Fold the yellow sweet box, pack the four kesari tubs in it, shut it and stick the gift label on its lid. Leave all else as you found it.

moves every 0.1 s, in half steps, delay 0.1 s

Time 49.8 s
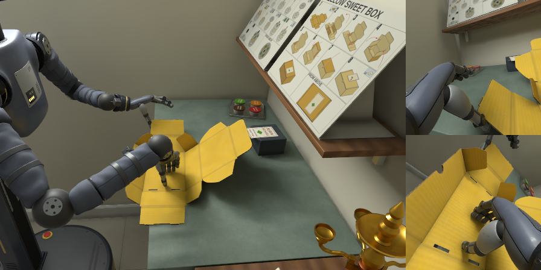C532 R469677459508600501497499600055t514512624i520583625m504582625r488582622l473584609e412642383 L458656532570569481435551444096t514514622i521394624m504394626r487393621l472396602e352654583

L531466457452526515500t502494502e538474522
L540478446454528515500e543482509
Ri501498500 L553492436456530515500t502498501e557488496
L555500426464528512500e558498482
L541504420477520504500t502501500e548514463
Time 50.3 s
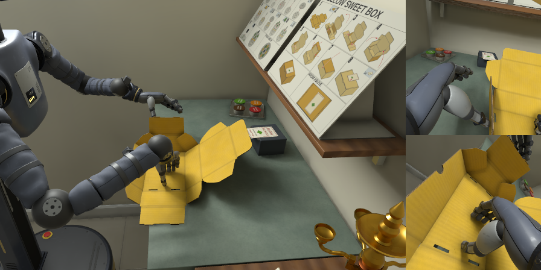C532 R469677459508600501497499600055t516512624i520582626m504582625r488582622l473584609e412643383 L468650515551561439416519450096t514509624i521394624m504394626r487393621l472396602e366649584

L525506418492512497500
L515506417510506497500t502501500
Ri501498500 L513510419525504497500t502501500
L511518421531504495500
Rt503501501 L510524429529502495500t502501500e540512446
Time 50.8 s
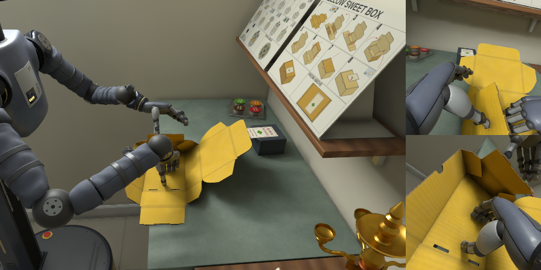C532 R469677459508600501498499600055t516512624i521582625m504582625r488582622l473584609e412642383 L472652493548566442413527459096t515511623i521394624m504394626r487393621l472396602e377655569

L508526443525502495500t502501500
L507526456521502496500t502501500
L506524468512502497500t502501500
L504520480506500499500
Lt501501500
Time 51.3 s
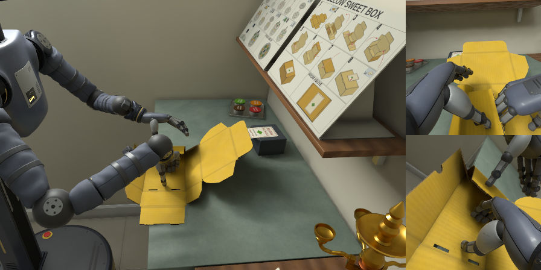C532 R469677459508600500498500600053t516513625i521583625m504580625r488582622l473584609e412642383 L472656483549572451413536466096t517511624i521394624m504394626r487393621l472396602e383657561

Rt502499501m500503500 Lt499502499
Ri501496501r500501500 Lt498503499
Rt502499500m500504499
Rt502498500i502495501m499505500 Lt497503499
Ri502495500 Lt497504499
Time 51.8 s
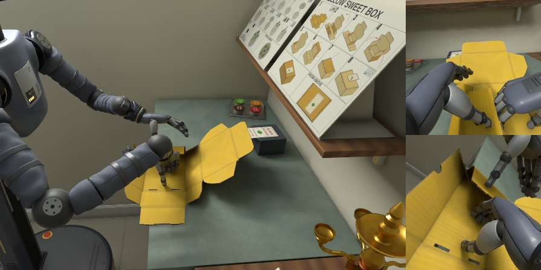C532 R469677459508600501498499600053t515513625i521583626m504579625r488582622l473584609e412642382 L472656483548573451413535466096t518511624i521394624m504394626r487393621l472396602e383656561

Ri502494500m499506500 Lt496504498
Rt502497500
Lt495505498
Rm500505500
Ri502493500
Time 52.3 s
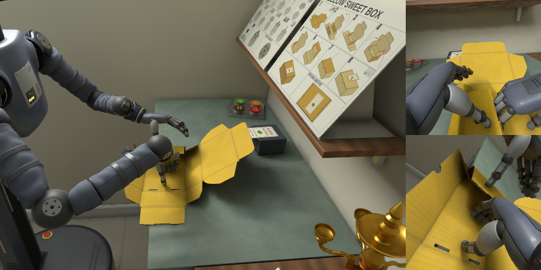C532 R469677459508600501498499600054t515513624i521583626m504581625r488583622l473584609e411643382 L472656483548573451413535466096t517511624i521394624m504394626r487393621l472396602e383657561

L504506502t497492500i500507501m500507499r500508500l500505503
Rt502497501 L503484508t498489501i500512502m500512500r500513500l500509505
R497516494i501493499 L502456516t499485501i500514501m500512500r500513500l500509504
R497488488m500499500 L498432520t500487500i500511500m500512500r500513500l500510504e520476518
R505462474503512506500t500504500i499493500m500493500r500495500l500496500 L492426517t500488500i500509499m500512500r500513500l500508503e524472519
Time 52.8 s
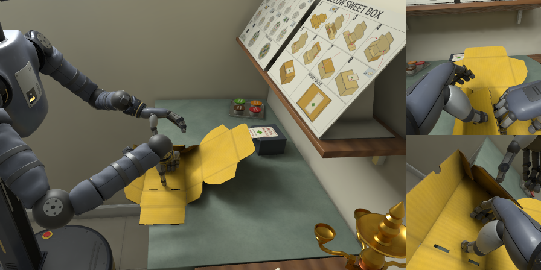C532 R468677458507600500498500600055t517511625i522577625m504585625r488583622l473584609e412642382 L472647486549573452413535466072t515496624i521410626m504408625r487409621l472407607e386654563

R519442454514538516500t499504499m500489500 L485432512t500491500i500510500m500512500r500506500l500510502
R531450439519556524500m500499500r500493500l500494500 L483462504504502504500t500492500i500503500m500502500r500504500l501506501
R548464435523564527500t500519497i499490498m500496499 L493510487513506513500t501479497i500510499m500505499r500503500l500504500
R561478436523566527500t499504500i500501500m500497500 L505552476522508523500t501500500i500502500m500502500
R567486439523566527500t500504500i500499500m500497500 L509576473527510529500t500495500i500506500m500505500
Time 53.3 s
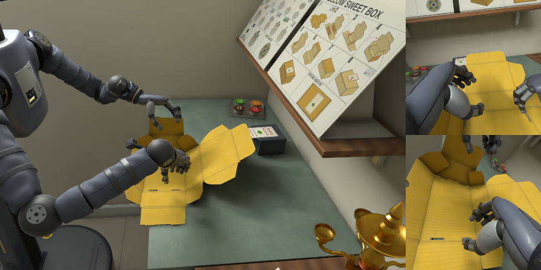C532 R478665444491598519547487587033t516525623i521569624m504576625r488575622l473577609e407640374 L469644485540581457409530472042t516477623i521422625m504419625r487418621l472417610e392649562

R570490445523566527500t499494501i500505501m500498500 L507582475527512529500t499509501i500498500m500501500e531486475
R572496452523566527500m500499500 L504580478527510529500i500498500e531486475
R569506457521562525500 L502574482525510527500t500506500m500499500
R563520463520558522500t500499500 L504566484521510525500
R549534475518552520500 L503556488518506520500
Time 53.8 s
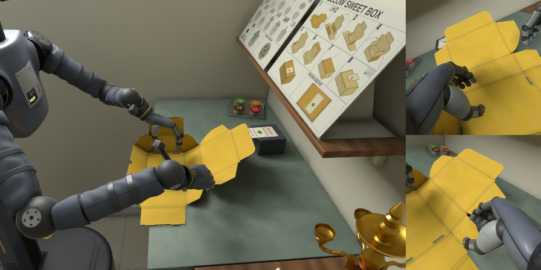C532 R497665431487588546590491543040t515519624i521574625m504575625r488575622l473577609e407640374 L470665480513596476401510486051t515486624i521420625m504420625r487419621l472417610e399647555

R529544491516544518500 L501542492514504516500
R509546507513536513500 L500534496513504511500
R496536520509530511500 L500528498509504509500
R492524521507522507500 L500518498505504507500
R494512513 L500508500
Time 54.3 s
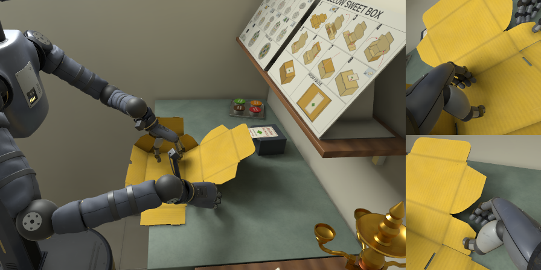C532 R500674433494580559599500511040t515519624i521574625m504575625r488575622l473577609e403646377 L470674479501599486400500490052t515487624i521420625m504420625r487419621l472417610e402646550

hold
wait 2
R498500500500500502500
hold
R500500500 L498498502
L496498502
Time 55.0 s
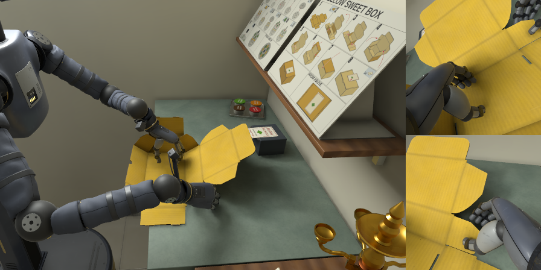C532 R500675434494580560600500510040t515519624i521574625m504575625r488575622l473577609e403646377 L470675479501599486400500491052t515487624i521420625m504420625r487419621l472417610e402646551

hold
hold
L500502500
L504514498500502500500
R496500500 L506526497500504500500
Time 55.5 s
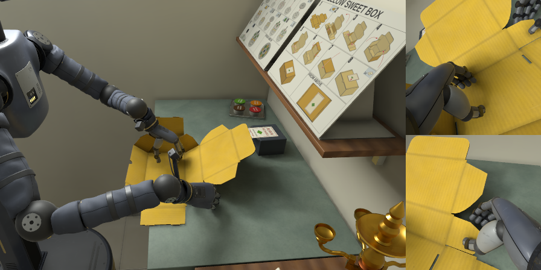C532 R500675434494580560600500510040t515519624i521574625m504575625r488575622l473577609e403646377 L470675479501599486400500491052t515487624i521420625m504420625r487419621l472417610e401646551

R475498493500504500500 L504528496500504500500
R451492485504506500500 L500526498
R445482486516504500500 L496526498m500497502
R454476497530500503500 Lm500496502
R465480510538500504500i501499500
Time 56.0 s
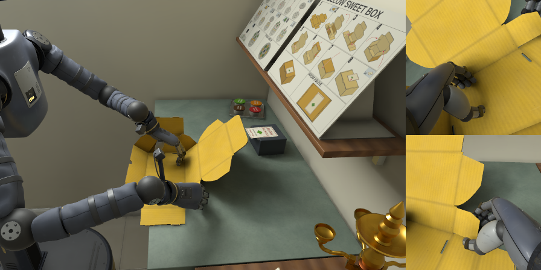C532 R489671432495573569600500507041t515519624i520575626m504575625r488575622l473577609e393648370 L470677479502599486400501493051t515487624i521420625m503422624r487419621l472417610e401647550

R473486521538500504500 L498526500m501496503
R478490532526498503500 Lm501495503
R484492538512498501500 Lm501494503
R487494545 Lt500499501
R490496549502500500500 Lm501493503
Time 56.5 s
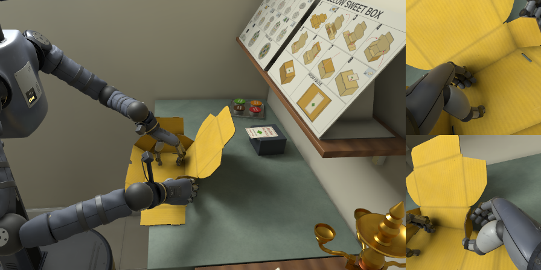C532 R482667441494558581600500507041t515519624i521575626m504575625r488575622l473577609e387653372 L471677479503599486400501492051t515487624i521420625m504422624r487419621l472417610e401647550

R496502550
R505508547 Lm502492503
R510512537
R511514527
R508512517 Lm501492503
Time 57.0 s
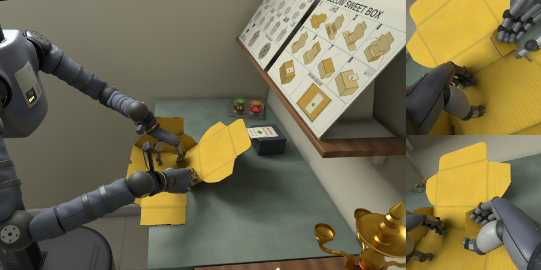C532 R482668452495557582600500507040t515519624i522574625m504574625r488574622l473577609e389656377 L470677479503599486400502492052t515486625i521420625m505420625r487419621l472417610e401647550

R507508509r500501500 Lt501500500m500493503
R504496496
R504484486
R501472474r500502500 Lt502500500m499496503
R500462468r500501500
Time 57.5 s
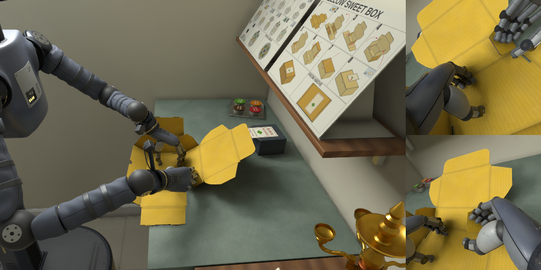C532 R482665450495557582600500507040t515519624i522574625m504574625r488575622l473577609e389654375 L471677479503599486400503493053t514487625i521420625m505417626r487419621l472417610e401647550

R500460466 Lm499497502
R498460468 Lm499497502
R483462470494500495500 Lm498497502
R463466470489502489500 Lt503500500m498498502
R432476462486504482500
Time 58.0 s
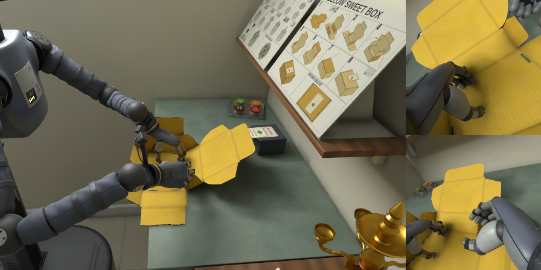C532 R477654441498561579600496506040t515519624i522574625m504574625r488575622l473577609e385649366 L471677478504599486400503493053t514487624i521420625m504418625r487419621l472417610e401647550

R406488455481504476500e396478438 Lt503499500
R397504452479504473500e377474444 Lm499498502
R397520452479502473500e363482463 Lm499499502
R402540455477502475500e352490488 Le498502504
R410556460477504475500 Lm499500502
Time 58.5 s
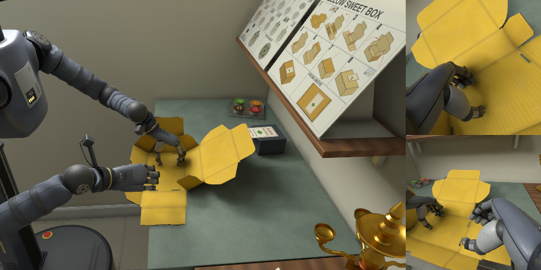C532 R450656428517574566596473505040t515519624i522574625m504574625r488575622l473577609e352645355 L471677478504599486400503493053t515487624i521420625m504418625r487419621l472417610e401646551

R432564478480504478500
R460564498484502482500 Lm499500502
R490556513487502487500 Lm499501502
R512546521489502489500
R523532525491502491500 Lm499502502
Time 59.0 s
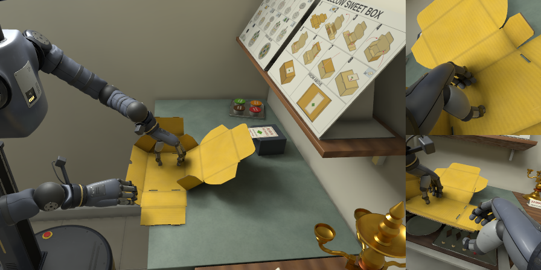C532 R441671427532578554590458508040t515519624i522574625m504574625r488575622l473577609e333648363 L471677478504599486400503493053t515487624i521420625m504418626r487419621l472417610e401646551

R526518521493502491500
R519508510
R510502503 Lt502498501
Lm499502501
hold
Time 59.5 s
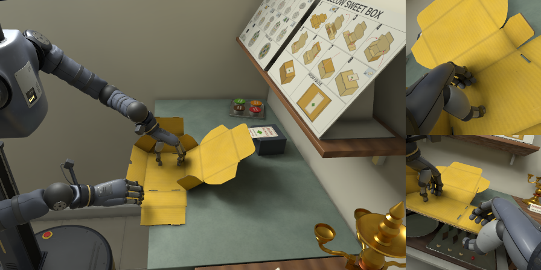C532 R445673430535578551589455508040t515519624i522574625m504574625r488575622l473577609e335653368 L471677478504599486400503493053t515487625i521420625m504418626r487419621l472417610e401646551

Lt501498500
Lm499503501
R504504500
R506504501
Lm499504501
Lt501498499
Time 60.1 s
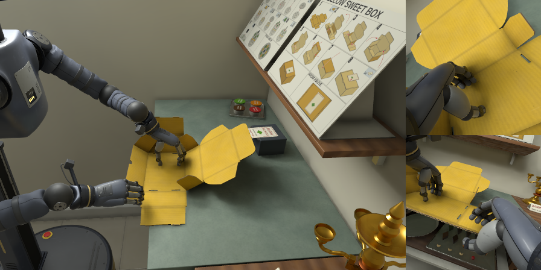C532 R445673430535578551589455508040t515519624i522574625m504574625r488575622l473577609e335653368 L471677478503599486400503493053t515487625i521420625m504418625r487419621l472417610e401646551

hold
hold
R514490502 Lt501497500m498504501
R528476505498498504500 Lt500497500
R541468509497494510500 Lm499505501
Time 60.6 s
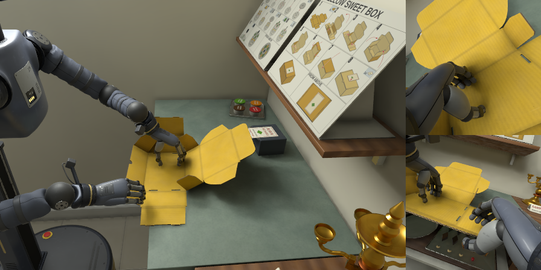C532 R448671430534579551589456509040t515519624i522574625m504574625r488575622l473577609e339654368 L471677478504599486400503493053t515487624i521420625m504418625r487419621l472417610e401646551

R549466515494492515500
R544472523494492517500t500501500
R535478532494492517500
R526486541494492517500t502503500 Lt500498501
R519490544494492517500 Lm499506501
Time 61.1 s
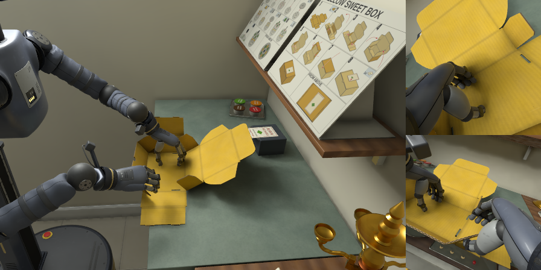C532 R457664437518586548594470518041t513518624i522574625m504574625r488575622l473577609e362656367 L471677478504599486400503493053t515487624i521420625m504419625r487419621l472417610e401646551

R515494548497494512500
R511498549497496506500t503502500 Lt500498500
R502502551t503502500 Lm500506501
R495506548t504502500
R492510539
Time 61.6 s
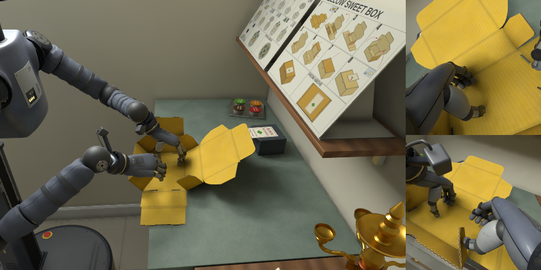C532 R457664449511588547595476522038t515521624i522574625m504574625r488575622l473577609e372660375 L471677478504599486400503493053t515487625i521420625m504419625r487419621l472417610e401646551

R491512527
R494510515t501499501
R499506508
R504494498t500498501
R505482489t500495500i499504500m500503500r500503500l500503500 L494526503
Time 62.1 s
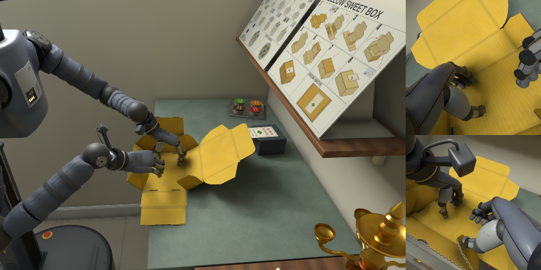C532 R456665453511588547595476522038t516521625i522574625m504574625r488575622l473577609e372662378 L471677478504599486400503493052t516487625i521420625m504419625r487419621l472417610e401646551

R501470476t500485499i499512500m500512500r500511500l500511500 L490516503500498502500
R494464467t500474498i500520500m500519500r500517501l500515498 L486502500500498496500
R488460464t500469497i500524499m500523500r500519500l500517495 L476488499501498490500t499498500m499507500
R486460464t500470494i500517499m500520500r500518500l500515494 L466470496502496486500t499501500m500502499
R487472454t499488498 L452456495500496478500t499502500m500497499
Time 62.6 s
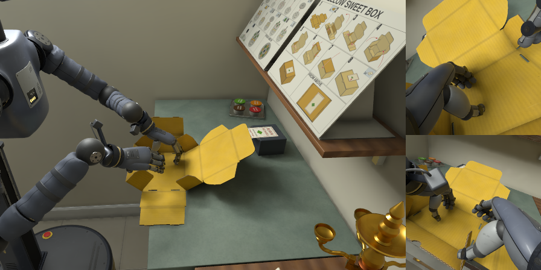C532 R454655445511588547595476522096t516486622i521601625m504601626r488598622l472598605e372657370 L467674478511599487401510491047t515484625i521420625m503425626r487419621l472417610e399648552

R490490443500504498500t499501500i500505499r500508499l500506497 L441452491501496474500t500502500m501495499
R494510429497514490500t499506502e428492478 L435450491503496472500t500502500e485512508
R496524423494528477500m500501500 L431450488503496470500e488510503
R501536422494540467500t500502501r500501500 L427464488503496470500m500499500e482516496
R503542422493548459500 L425482486501496472500e479522490
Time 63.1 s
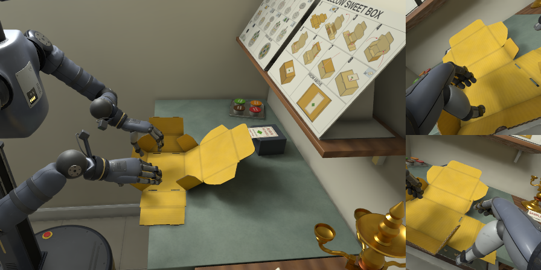C532 R453658426533585541593462505096t515487623i521606624m504606625r487606621l472604602e350657368 L450661476538592490408537488052t515486624i521420625m504420625r487419621l472417610e394652554

R502546426491552457500 L431500484501496476500e477524487
R502550432491550459500 L441514483502496480500e475522487
R502552446490546463500 L455522485502498484500e475518489
R502550462491540469500 L467526488502498486500e479516494
R502540480493530475500 L481528492501498490500
